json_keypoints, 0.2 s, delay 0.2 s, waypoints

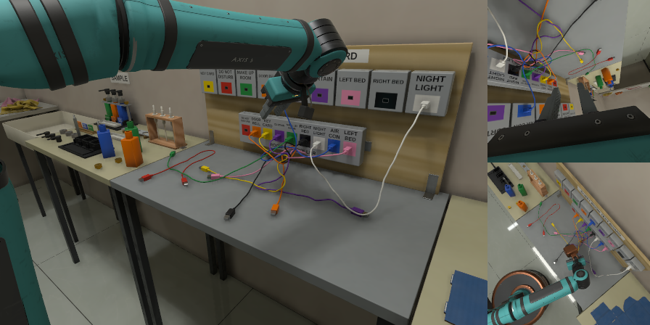R 658 211 261, 3 73 -68, -100 3 -1, 33. Camera 208 -393 446, 47 79 -39, 85 -53 -5
{"arm": {"points": [654.6, 123.3, 342.2, 684.5, 210.4, 260.9, 631.7, 212.1, 260.4]}}

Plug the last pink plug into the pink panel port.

{"arm": {"points": [622.0, 229.2, 320.2, 618.5, 320.6, 238.2, 568.5, 303.6, 238.3]}}
